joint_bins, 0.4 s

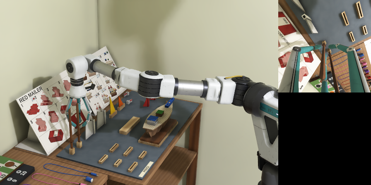R joints 102 22 90 55 83 91 41, 565 -705 140, 0 0 -100, 46 89 -1, 31, tips 0 -22 199, 19 11 200, -19 11 200. Torso joints 308. Base. Camera 1321 961 1118, -50 -76 -41, -84 54 1

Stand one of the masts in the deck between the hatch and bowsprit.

123 130 133 128 131 124 128 42 128 130 128 126 126 128 130 127 128 128 128 128 128
